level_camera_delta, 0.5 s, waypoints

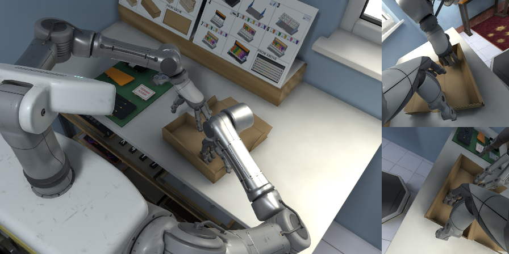R 102 1037 694, 18 92 -35, -62 38 69, 76, tips 11 4 134, 26 94 136, 7 98 135, -11 99 132. L 4 987 846, -10 99 -6, -85 -6 52, 104, tips 9 12 132, 24 -107 136, 7 -115 134, -11 -115 130. Base. Camera 1854, 1 77 64, 100 -1 0

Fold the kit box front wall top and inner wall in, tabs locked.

R500510494496498498507t500500500i502515498m500500500r500500500 L488496483502462496486t501489502i501505499m500509502r500510501 B500500501
